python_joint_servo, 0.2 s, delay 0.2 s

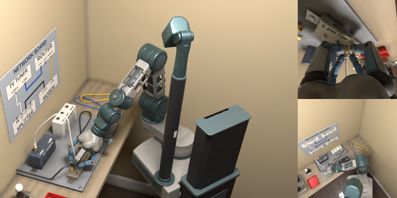R joints -13 -90 2 135 11 8 -32, 185 450 65, 5 58 -81, -66 63 41, 27, tips 0 -24 157, 23 0 157, 0 22 157, -23 0 157. Torso joints 552. Base. Camera -910 912 1312, 64 -47 -61, -55 -83 7
arm.servo_j([-0.235, -1.572, 0.037, 2.363, 0.185, 0.146, -0.557])
arm.gripper.move(0.027)
arm.move_thumb(0.000, -0.024, 0.157)
arm.move_index(0.023, 0.000, 0.157)
arm.move_middle(0.000, 0.022, 0.157)
arm.move_ring(-0.023, 0.000, 0.157)
torso.move(0.552)
base.move(0.000, 0.000, 0.000)

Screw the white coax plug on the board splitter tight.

arm.servo_j([-0.075, -1.164, 0.305, 2.044, -0.596, 0.399, -1.529])
arm.gripper.move(0.026)
arm.move_thumb(0.000, -0.023, 0.157)
